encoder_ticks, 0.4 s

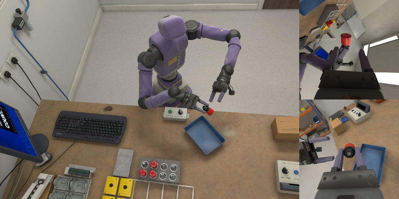R joints 48 39 -23 121 -136 66 30, 473 -108 238, 82 44 -36, 40 -90 -19, 29. L joints 96 40 -94 99 -46 8 90, 470 -34 236, 43 -88 -18, 70 20 69, 52. Torso joints 292. Camera 898 -565 1421, -47 20 -86, 59 80 -14
2597,2493,1789,3427,504,2797,2394,29,3146,2508,973,3172,1520,2134,3072,52,292

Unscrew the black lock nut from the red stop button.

2605,2469,1774,3412,490,2761,2367,0,3151,2492,964,3160,1521,2123,3076,52,292
